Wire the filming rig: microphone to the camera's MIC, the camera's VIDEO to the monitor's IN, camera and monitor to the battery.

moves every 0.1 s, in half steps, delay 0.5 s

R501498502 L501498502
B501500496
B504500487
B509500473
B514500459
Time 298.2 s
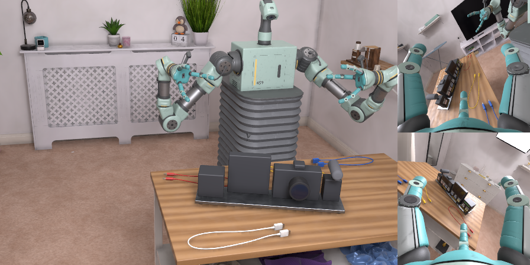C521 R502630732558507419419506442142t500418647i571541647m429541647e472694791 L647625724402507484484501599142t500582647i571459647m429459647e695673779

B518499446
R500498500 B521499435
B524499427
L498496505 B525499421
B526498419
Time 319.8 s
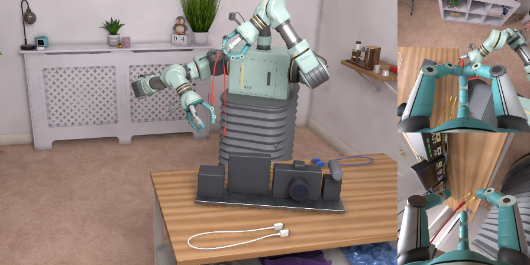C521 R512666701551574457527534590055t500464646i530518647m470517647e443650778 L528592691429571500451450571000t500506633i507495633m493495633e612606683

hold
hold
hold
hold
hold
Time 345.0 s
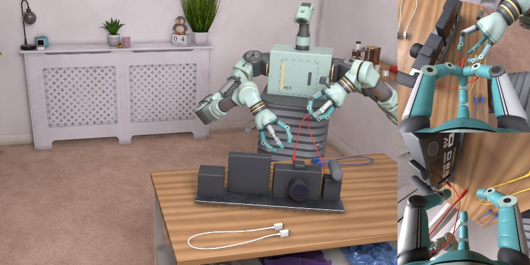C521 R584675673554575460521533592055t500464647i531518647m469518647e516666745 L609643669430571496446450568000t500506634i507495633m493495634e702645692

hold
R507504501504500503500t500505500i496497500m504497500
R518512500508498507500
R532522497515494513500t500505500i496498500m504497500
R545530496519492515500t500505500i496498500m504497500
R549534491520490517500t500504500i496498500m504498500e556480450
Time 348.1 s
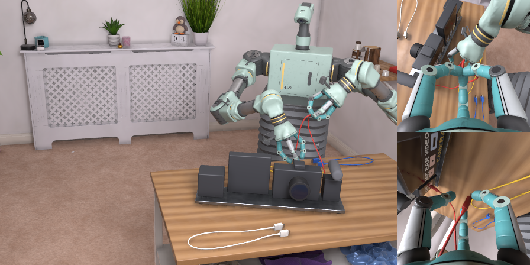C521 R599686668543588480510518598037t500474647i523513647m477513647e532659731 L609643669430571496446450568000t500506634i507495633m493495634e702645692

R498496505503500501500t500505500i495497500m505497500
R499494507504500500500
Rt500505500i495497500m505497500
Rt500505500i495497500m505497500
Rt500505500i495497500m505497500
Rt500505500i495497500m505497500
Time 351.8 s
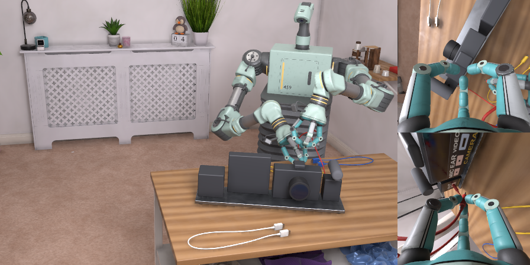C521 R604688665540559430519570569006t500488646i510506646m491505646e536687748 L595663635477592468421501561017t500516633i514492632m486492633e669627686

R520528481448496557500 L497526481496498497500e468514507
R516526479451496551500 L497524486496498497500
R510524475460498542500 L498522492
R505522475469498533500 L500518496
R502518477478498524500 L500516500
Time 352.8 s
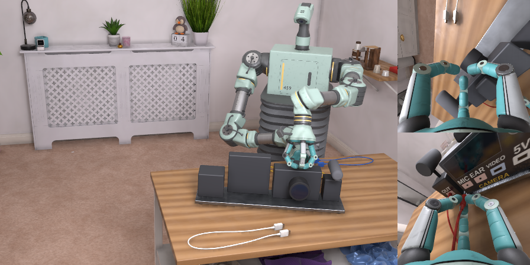C521 R610698656513521403456589513006t500488646i510506646m491505646e544694751 L592675620495591458418521554017t500516633i514492632m486492633e650626689

hold
hold
R499500489496502500500 L502500504t500495500i496502500m504503500
R500502478491502500500 L502502504
R500504473487502502500 L502504504t500495500i496503500m504502500
R500504478487502502500 L504506503t500495500i496503500m505502500
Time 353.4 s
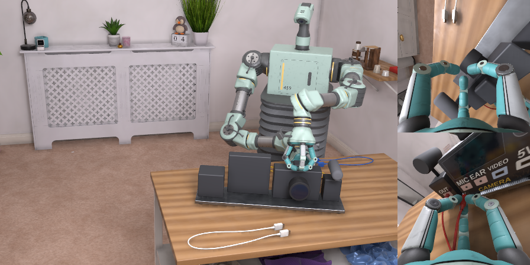C521 R610699654513518402452587509006t500488646i510506646m491505646e544694751 L592676620495591458419521554017t500516633i514492632m486492633e650626689

R500502482 L502506504t500495500i496503500m504502500
R500500487 L502506504t500495500i496502500m504503500
R500498487 L502504504t500496500i496502500m504503500
R498496487 L502504504t500498499i498501499m502501499
R498496487 L502506504t500496497i496503497m504503497
R499496489 L502506504t500496497
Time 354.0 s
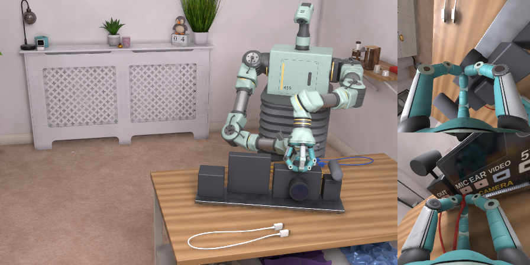C521 R609700650512512401451587505006t500488646i510506646m491505646e546694750 L592677620495591458419521554004t500509633i509495633m491495633e651627689

R498496492 Li496503497m504503497
hold
hold
L502498504
hold
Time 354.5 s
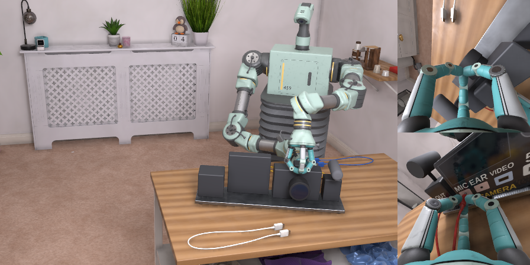C521 R609700648511511401451587504006t500488646i510506646m491505646e547693749 L592679620495591458418521554000t500506634i507496633m493496634e651628689

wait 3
Rt500516491i480488486m520488486 L501508502
R500496496t500517490i478487484m521487485 L501518502
R499496494m522487484 L501532502
R499496489 L501536502
R499496485 L502534504
R497498477 L501534506t500493495i490506493m508507493
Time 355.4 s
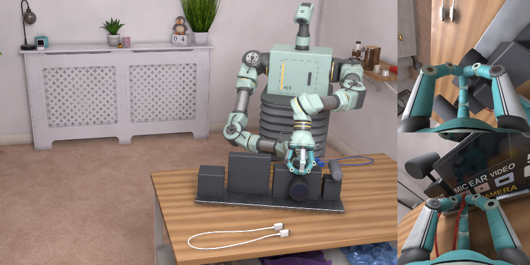C521 R609700647511511401451587504006t500488646i509506646m491505646e547693748 L592680620495591458418521554000t500506634i507496633m493496634e651629688

R497498472 L502534508t500489491i485509487m513510488
R497496470 Lt500488490i483510485m514511486
R497496475 Lt500489491i484510486
hold
hold
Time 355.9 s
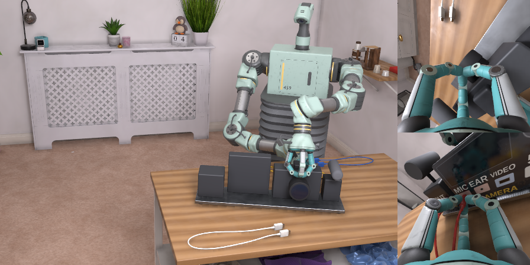C521 R609700646511511401451587504006t500489646i509506646m491505646e548692748 L592682619495590458418520554000t500505633i507495633m495494633e650630689

hold
R498494487 L502522508
R499494494 L502512508
R500494500 L502498508
R501494506 L502484508
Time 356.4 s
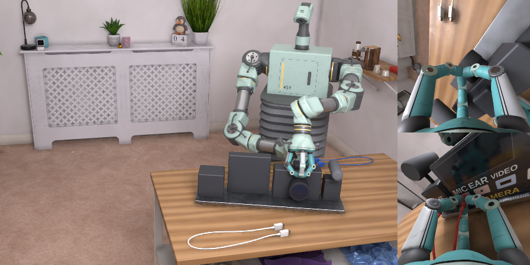C521 R609700645512511401452587504005t500489645i509506646m491506646e548692747 L592682619495591459418520554000t500504632i507496633m496494632e649631689

R501494506 L502474508
R501494506 L502468508
L503470505m514511487
hold
hold
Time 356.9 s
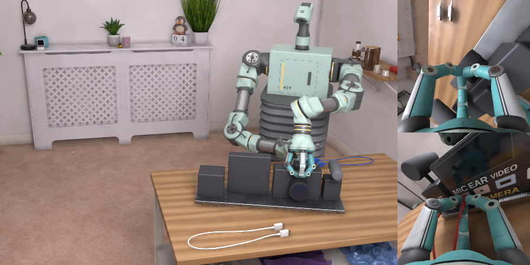C521 R609700645512511401452587504006t500489645i509506646m491506646e548692747 L592682619495591460418520554000t500504632i507496633m496494632e649630689

hold
hold
hold
Lt500492494i488507491m509508492
L501496506t500497498i494503496m504505497
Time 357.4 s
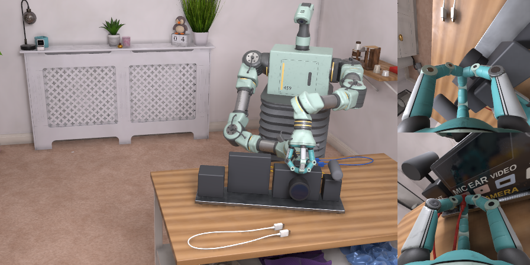C521 R609700645511511401451587504006t500489645i509506646m491506646e548692747 L592679620495591458418521554000t500504632i507496633m496494632e651627688

Lt500499499i497501498m501503499
Lt500499498m501502498
Lt500499498
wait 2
Rt500513493i483490488m517489489 L502494504i497501498
R502496504502500499500t500504498i494496497m506496497 L501490502t500502499i500499498m499500499
Rt500499500i501500500m499500500 L500484500t500509500i507495499m493496500
R501494502506500499500t500498500i502501500m498501500 L500480500t500514501i510493500m489494501
R500494504506500499500t500497500i502501500m498501500 L499476498t500511501
R499494507509500500500t500496499i503501499m497502499 L501472497t500506500i506497501
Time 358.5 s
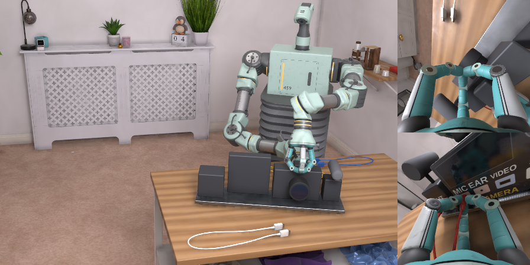C521 R609700645511511401451587504006t500489645i509506646m491506646e548692748 L592678620495591458418521554000t500507632i507496633m494495632e651627688

R498494514511500499500t500488500i512506499m488506499 L501470497
R497492521511500499500t500480501i518510500m481510500 L501470497i501500500m499500500
R493488535513500496500 L504468500i500501500
R485484550514500493500 L508464503502502499500t500499500m500501500
R471476568521500488500i504502500 L519460511501504497500
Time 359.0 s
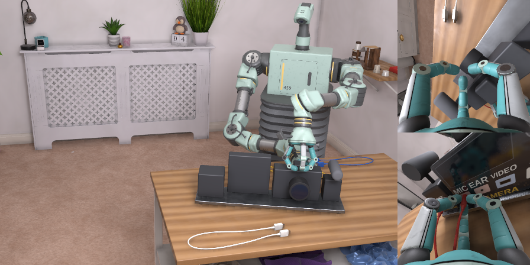C521 R609700645511514402452587507013t500486646i512508647m488508647e547692747 L592676620495591458418521554023t500520633i516489633m484489633e650625689

R460466582526500480500t500499500 L529456519503506496500
R446456594531500473500t500499500 L549456532506510495500
R435450599536500469500 L566458543509512496500
R428450598539502465500 L587466559513516494500
R425448593539502465500 L606472570514518493500
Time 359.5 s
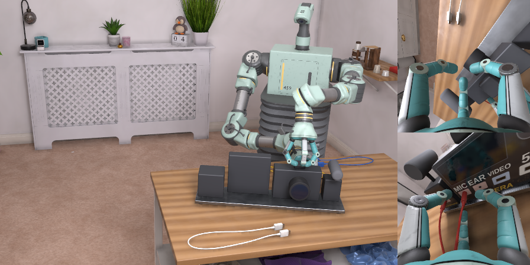C521 R608698651512522403454588514053t500465647i530518647m470518647e543692749 L593670619495591459419521555025t500520633i518490633m483489633e650621689

R426450586539502465500 L622482580515522490500
R428450580539500465500 L632490586518524491500
R428452576537500466500e416452528 L637496593518524491500
R428452571537502466500e412444530 L641498595518524491500
R428454571537502466500e409436536 L641500595518524491500
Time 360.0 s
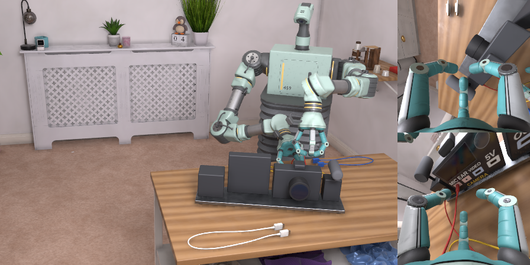C521 R597691669517540410471590534055t500464647i531518646m469518647e529692757 L604663626495593463424521561024t500520633i518490633m483490633e668616686

R428454571537502466500e405428543 L640506594518524491500
R428456571537500466500e403422552 L636518591518524491500
R428456571537500466500e406422562 L633530588518526491500
R428456571537500466500e412420570 L628548586519526493500
R428454571539500465500e418420578 L624564584519526493500
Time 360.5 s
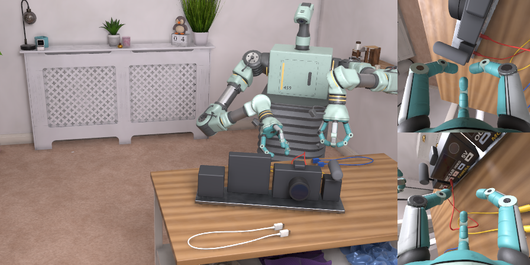C521 R583683684528556422492583556055t500464647i531518646m469518647e513683763 L629661642496596473436518574024t500520633i518490633m483490633e698613690

R428454571537500466500e428424585 L620578581520524495500
R430456570537500466500 L616584577518524496500
R436460565533500468500 L606582570518522496500
R443464557531502472500 L594574563516520496500
R454470547524502477500 L575560552512516496500
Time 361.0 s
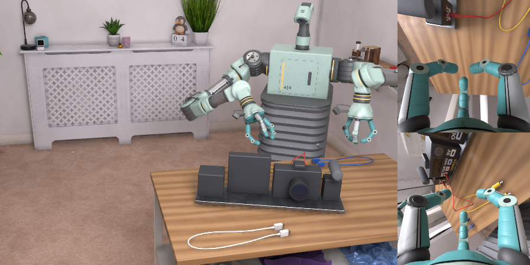C521 R569675698541565436509566574055t500464647i531518646m469518647e495667775 L655667660498599485450512586024t500520633i518490633m483490633e722616700

R464476536518500482500 L558546541510514497500
R477484525512500488500 L535528525
hold
L507504505
hold
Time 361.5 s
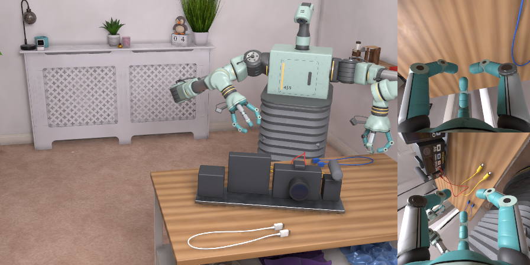C521 R557667711555568451522544587056t500464647i531518646m469518647e484655792 L677682674499600497464503593024t500520633i518490633m483490633e739623712

hold
hold
hold
hold
R501500502 L500498500
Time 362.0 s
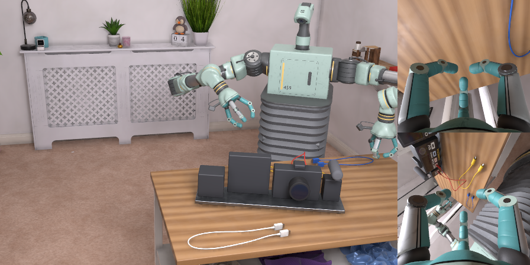C521 R553665715560567456525537590056t500464647i531518646m469518647e483652796 L683687678500600500469500595024t500520633i518490633m483490633e742625716

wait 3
R501498502
hold
hold
B496500499
B486499496
B470499492
B455498488
R503492514498500501500 B444498485
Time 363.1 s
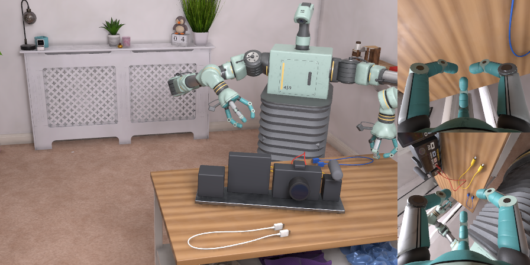C521 R553665715560567456525537590056t500464647i531518646m469518647e483652796 L683688678500600500469500595024t500520633i518490633m483490633e742625716

R503494510 B438497484
L498498501 B438497484
B444498485
B455498487
B469499491
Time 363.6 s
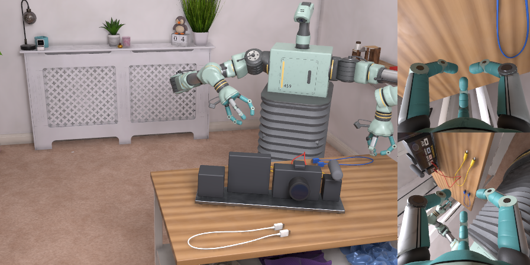C521 R555665733558567454527537589056t500464647i531518646m469518647e486652816 L683688691500600500472500596024t500520633i518490633m483490633e744625728

B485499496
hold
hold
hold
hold
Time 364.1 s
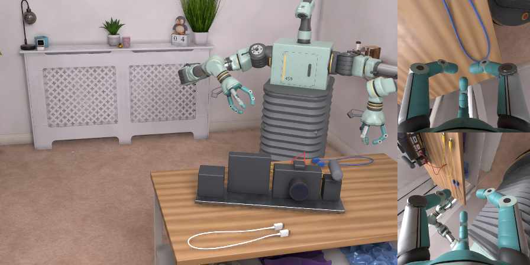C521 R558665761556567451532537587056t500464647i531518646m469518647e494653846 L684687714500600500476500597024t500520633i518490633m483490633e745625746

hold
R501496506
hold
hold
hold
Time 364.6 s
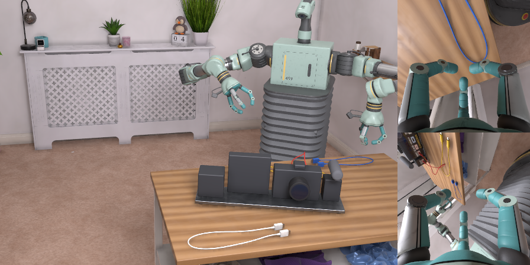C521 R558665761556567451532537587056t500464647i531518646m469518647e494652847 L683688714500600500476500597024t500520633i518490633m483490633e746625747

hold
hold
L500518500
L499542498500498500500
L499574494
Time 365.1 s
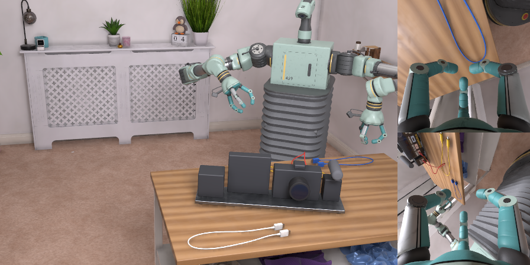C521 R558665761556567451532537587056t500464647i531518646m469518647e494652848 L684688714500600500476500597024t500520633i518490633m483490633e746625747

L499596494500496500500
L499600494
L500592496498496501500
L501570497
L500552500
L501534502
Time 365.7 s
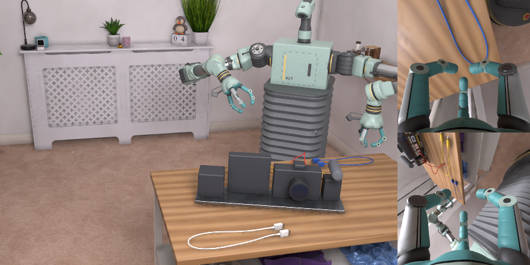C521 R558665762556567451532537587056t500464647i531518646m469518647e494652848 L684695713500600500476500597024t500520633i518490633m483490633e745628746

L501524502
hold
hold
hold
Lt500496500i496502500m504502500
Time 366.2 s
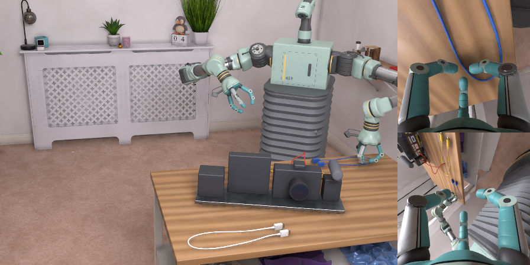C521 R558665762556567451532537587056t500464647i531518646m469518647e494652848 L683711712500600500474500596024t500520633i518490633m483490633e743635745

hold
Lt500496500i496502500m504502500
L501502502t500496500i496502500m504502500
Li496502500m504502500
Lt500496500i496502500m504502500
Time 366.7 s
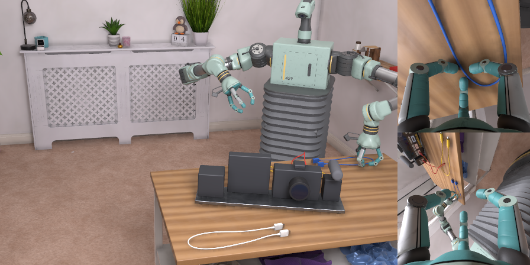C521 R558665762556567451532537587056t500464647i531518646m469518647e494652848 L683713712500600499474500596022t500519632i517490633m483490632e743635745

Lt500496500i496502500m504502500
Lt500496501i496502501m504502501
Lt500496501i496502501m503502501
Lt500496500i496503500m504503500
L502502504t500495500i495503500m505503500
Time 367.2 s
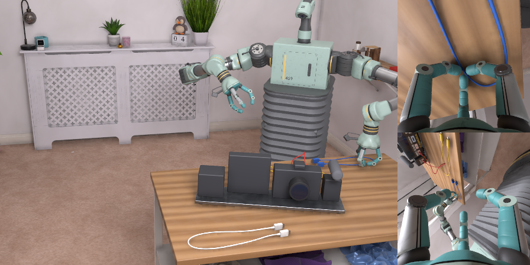C521 R558665762556567451532537587056t500464647i531518646m469518647e494652848 L683713712500600499474500596009t500513632i511494632m490494632e743635745

Lt500499499i499501499m503502499
Lt500495496i493504495m507504495
L502502504t500491493i488507490m512507490
Lt500488491i484509487m515509487
hold
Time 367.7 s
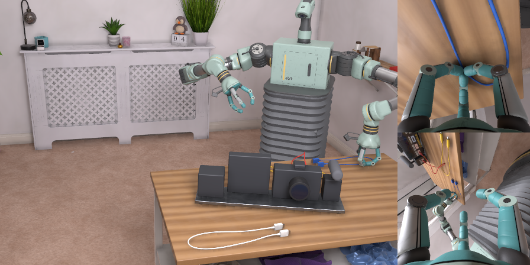C521 R558665762556567451532537587056t500464647i531518646m469518647e494652847 L683712712499600499474501596002t500509634i508495634m492495634e743635745

hold
L501496502t500484488i480512481m520512481
L502494504t500483487i478513479m522513479
L502486504t500483486i478513478m522513478
L500476504
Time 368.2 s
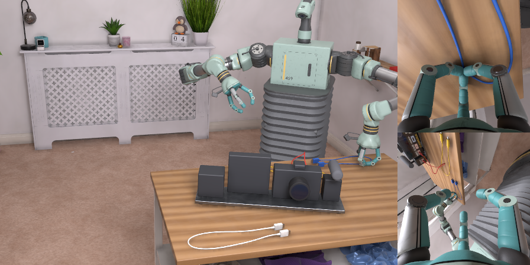C521 R558665762556567451532537587056t500464647i531518646m469518647e494652847 L683713712500600499474500596001t500508633i507496633m493495633e743635745

L497458504
L494438501497498504500
L485414501497498508500
L475394499495496512500
L460376500493494517500
L448364499492492520500
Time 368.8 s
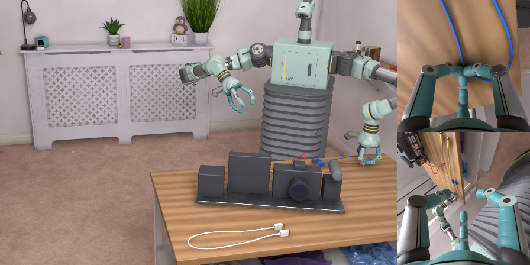C521 R558665762556567451532537587056t500464647i531518646m469518647e494652848 L683710712500600500474500596000t500507633i507496633m493495634e744634746

L435358499491492522500
L425356497490492525500
L419356498488492526500
L419356498488490526500
L416356497486490527500
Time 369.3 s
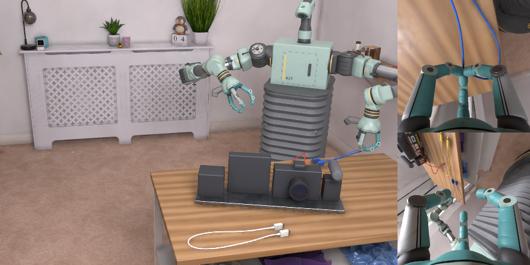C521 R558665762556567451532537587056t500464647i531518646m469518647e494652848 L678690712492600496471501596000t500507633i507496633m493495634e745628747

L418356496489490528500
L418356496489492528500
L419360498489492528500
L426370499488492526500
L433386500491492522500
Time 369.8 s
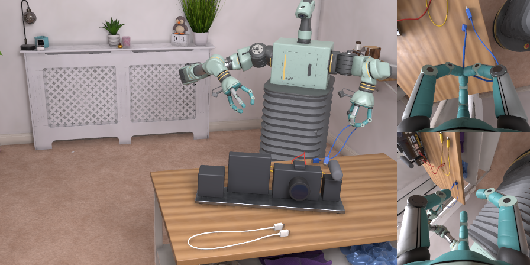C521 R558665762556567451532537587056t500464647i531518646m469518647e494652848 L662663711476596487465503593000t500507633i507496633m493495634e741620743

L446406500491494518500
L460426500494496514500
L476454501
L489474501
L496490502
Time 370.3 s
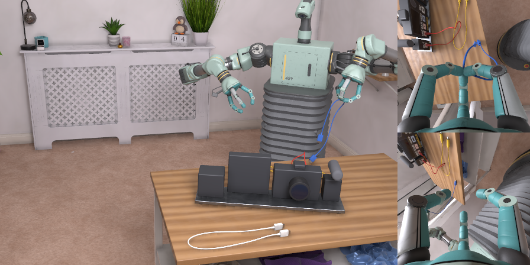C521 R558665762556567451532537587056t500464647i531518646m469518647e494652848 L646637710461589479459503591000t500507633i507496633m493495634e732611738

hold
hold
L499496503
R502498499 L496494504501498502500
R504498496502500499500 L487488509504498503500
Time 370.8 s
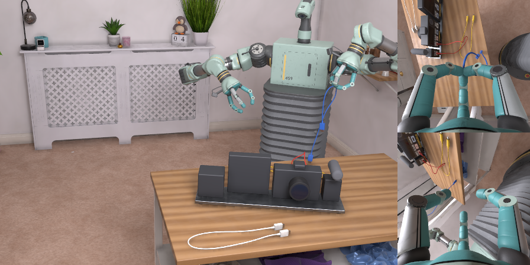C521 R558665762556567451532537587056t500464647i531518646m469518647e494652848 L641627709456586476457503590000t500507633i507496633m493495634e728607737

R505498493 L478482513504498504500
R508498489506500499500 L465474520508496507500
R512498488506500499500 L454468525511496508500
R514498484508500498500 L440460532514494511500
R516498479511498499500 L426452536516494514500
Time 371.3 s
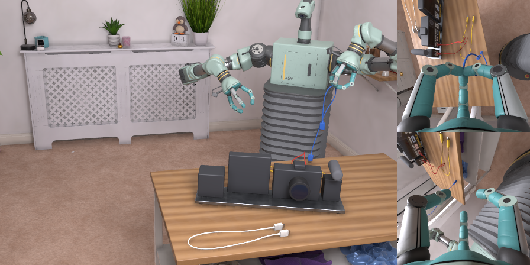C521 R558665761556567451532537587056t500464647i531518646m469518647e494652847 L640627710455586476456502590000t500507633i507496633m493495634e728607736

R518498473513498498500 L412444543520492517500
R521498470513498498500 L401436549521492521500
R523500466514500497500 L392430556526490521500
R525500465516500496500 L384424559527490522500
R527500464516500496500 L383424560527490522500
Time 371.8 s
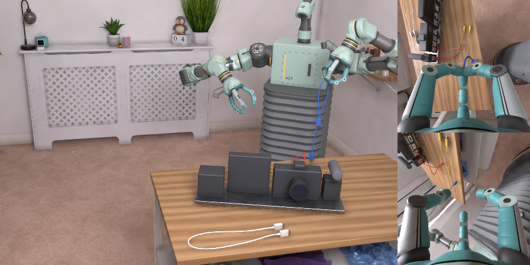C521 R560665758557569455532532589056t500464647i531518646m469518647e495653841 L630621714451585481454493588000t500507633i507496633m493495634e720604733

R525498465514498497500 L388426558526490521500
R522498469513498498500 L399434552523490520500
R520498472513498498500 L409440547522492518500
R517498476511500499500 L424448540517492516500
R516498479509500500500 L435456535516494514500
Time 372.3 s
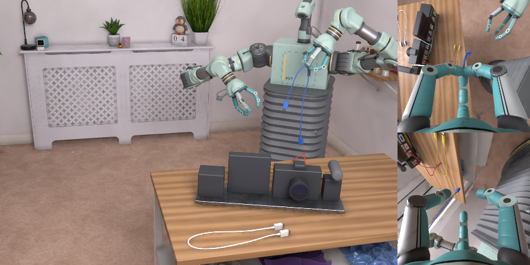C521 R564666752559572462532523592056t500464647i531518646m469518647e497653829 L609608724441580491450473582000t500507633i507496633m493495634e703598729

R514498484506500499500 L449464528512496512500
R512498488506500499500 L460472522509496509500
L474480515505498506500
R504498496 L486486512503498505500
L495492507
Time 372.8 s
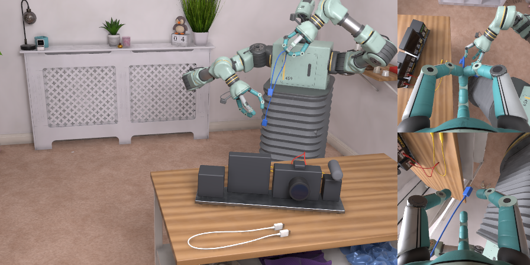C521 R567666746560574469531514594056t500464647i531518646m469518647e500652820 L591597733433574498450456574000t500507633i507496633m493495634e687594728

hold
hold
hold
hold
hold
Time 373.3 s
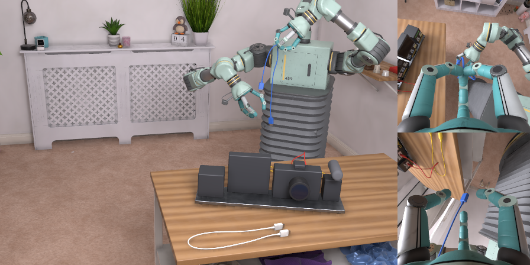C521 R569666744560574471531512594056t500464647i531518646m469518647e501651817 L585593736429571500451450571000t500507633i507496633m493495634e682593729

R504496503
L505498502
hold
R503496501
hold
